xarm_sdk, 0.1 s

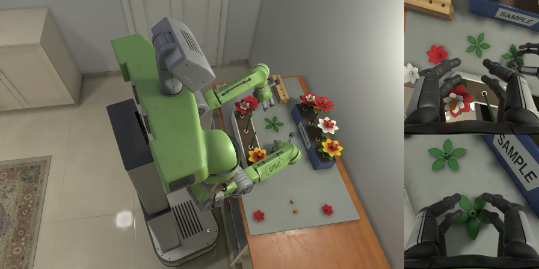R 603 -14 56, 41 47 -78, 75 -66 0, 37, tips 18 -26 146, 18 26 146, -18 26 147, -18 -26 146. L 566 184 215, 34 -1 -94, -4 -100 0, 40, tips 18 28 147, 18 -28 147, -18 -28 147, -18 28 147. Base. Camera -101 -500 1314, 22 48 -85, 92 -39 2
right.set_servo_cartesian([602.7, -14.3, 55.8, -179.9, -38.5, 48.9])
right.set_gripper_position(248)
right.move_thumb(18.4, -26.4, 146.2)
right.move_index(18.4, 26.4, 146.3)
right.move_middle(-18.4, 26.2, 146.5)
right.move_ring(-18.4, -26.3, 146.4)
left.set_servo_cartesian([566.0, 183.8, 215.4, -179.8, -20.1, -2.3])
left.set_gripper_position(267)
left.move_thumb(18.3, 27.7, 146.7)
left.move_index(18.4, -27.8, 147.1)
left.move_middle(-18.4, -28.1, 146.8)
left.move_ring(-18.4, 28.1, 146.5)
base.move(0.0, 0.0, 0.0)

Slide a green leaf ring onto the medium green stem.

right.set_servo_cartesian([603.4, -15.5, 43.1, -179.9, -38.5, 48.9])
right.set_gripper_position(168)
right.move_thumb(18.4, -18.4, 146.2)
right.move_index(18.4, 18.4, 146.3)
right.move_middle(-18.4, 18.2, 146.5)
right.move_ring(-18.4, -18.3, 146.3)
left.set_servo_cartesian([566.2, 183.8, 215.3, -179.7, -20.1, -2.3])
left.set_gripper_position(265)
left.move_thumb(18.3, 27.8, 146.7)
left.move_index(18.4, -27.9, 147.1)
left.move_middle(-18.4, -27.6, 146.8)
left.move_ring(-18.4, 28.2, 146.4)
base.move(0.0, 0.1, 0.0)
